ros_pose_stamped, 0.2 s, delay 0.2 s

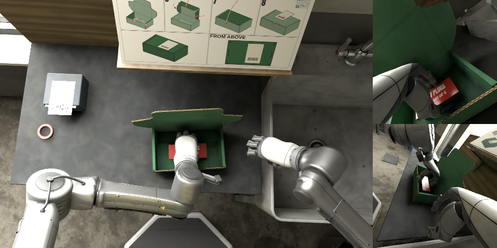R 479 -260 116, 0 1 -100, 50 87 0, 40, tips 14 23 134, 25 79 136, 6 79 135, -11 80 131. L 509 -41 37, 2 1 -100, -100 -7 -2, 43, tips 13 -18 134, 25 -77 136, 6 -77 135, -11 -78 132. Base. Camera 381 -25 1079, 20 0 -98, 1 -100 1
right_pose: {position: {x: 0.4791, y: -0.2605, z: 0.1158}, orientation: {x: -0.258, y: -0.966, z: -0.003, w: 0.002}}
right_gripper: {position: 0.0396}
right_thumb: {thumb_x: 0.0141, thumb_y: 0.0230, thumb_z: 0.1337}
right_index: {index_x: 0.0251, index_y: 0.0789, index_z: 0.1356}
right_middle: {middle_x: 0.0063, middle_y: 0.0787, middle_z: 0.1349}
right_ring: {ring_x: -0.0109, ring_y: 0.0799, ring_z: 0.1311}
left_pose: {position: {x: 0.5088, y: -0.0411, z: 0.0371}, orientation: {x: -0.730, y: 0.683, z: -0.006, w: 0.011}}
left_gripper: {position: 0.0431}
left_thumb: {thumb_x: 0.0132, thumb_y: -0.0177, thumb_z: 0.1340}
left_index: {index_x: 0.0250, index_y: -0.0765, index_z: 0.1356}
left_middle: {middle_x: 0.0064, middle_y: -0.0773, middle_z: 0.1354}
left_ring: {ring_x: -0.0114, ring_y: -0.0779, ring_z: 0.1317}
base: {forward: 0.0000, left: 0.0000, turn_left: 0.000}

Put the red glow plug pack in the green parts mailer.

right_pose: {position: {x: 0.4792, y: -0.2604, z: 0.1159}, orientation: {x: -0.258, y: -0.966, z: -0.002, w: 0.002}}
right_gripper: {position: 0.0395}
right_thumb: {thumb_x: 0.0142, thumb_y: 0.0233, thumb_z: 0.1337}
right_index: {index_x: 0.0251, index_y: 0.0786, index_z: 0.1351}
left_pose: {position: {x: 0.5086, y: -0.0411, z: 0.0362}, orientation: {x: -0.730, y: 0.683, z: -0.006, w: 0.011}}
left_gripper: {position: 0.0534}
left_thumb: {thumb_x: 0.0123, thumb_y: -0.0111, thumb_z: 0.1341}
left_index: {index_x: 0.0251, index_y: -0.0838, index_z: 0.1358}
left_middle: {middle_x: 0.0067, middle_y: -0.0843, middle_z: 0.1355}
left_ring: {ring_x: -0.0115, ring_y: -0.0850, ring_z: 0.1317}
base: {forward: 0.0000, left: 0.0001, turn_left: 0.000}
